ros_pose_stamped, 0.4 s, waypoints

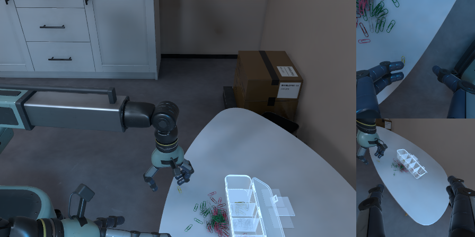R 662 -220 646, 75 43 -50, 65 -63 43, 126, tips 0 -75 146, 12 74 147, -12 74 147. L 703 72 456, 2 1 -100, -95 -32 -2, 55, tips 0 43 142, 12 -29 131, -12 -30 131. Camera 743 -559 1144, -2 81 -58, 100 2 0
right_pose: {position: {x: 0.6620, y: -0.2204, z: 0.6465}, orientation: {x: -0.751, y: -0.432, z: -0.499, w: 0.001}}
right_gripper: {position: 0.1261}
right_thumb: {thumb_x: 0.0000, thumb_y: -0.0749, thumb_z: 0.1456}
right_index: {index_x: 0.0115, index_y: 0.0736, index_z: 0.1467}
right_middle: {middle_x: -0.0115, middle_y: 0.0736, middle_z: 0.1467}
left_pose: {position: {x: 0.7026, y: 0.0719, z: 0.4560}, orientation: {x: -0.813, y: 0.582, z: -0.005, w: 0.008}}
left_gripper: {position: 0.0551}
left_thumb: {thumb_x: 0.0000, thumb_y: 0.0427, thumb_z: 0.1425}
left_index: {index_x: 0.0115, index_y: -0.0294, index_z: 0.1313}
left_middle: {middle_x: -0.0115, middle_y: -0.0298, middle_z: 0.1312}

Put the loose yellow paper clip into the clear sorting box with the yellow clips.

right_pose: {position: {x: 0.6619, y: -0.2203, z: 0.6465}, orientation: {x: -0.751, y: -0.432, z: -0.499, w: 0.001}}
left_pose: {position: {x: 0.7151, y: 0.0757, z: 0.4563}, orientation: {x: -0.807, y: 0.590, z: 0.000, w: -0.001}}
left_gripper: {position: 0.0307}
left_thumb: {thumb_x: 0.0000, thumb_y: 0.0274, thumb_z: 0.1294}
left_index: {index_x: 0.0115, index_y: -0.0186, index_z: 0.1308}
left_middle: {middle_x: -0.0115, middle_y: -0.0192, middle_z: 0.1309}
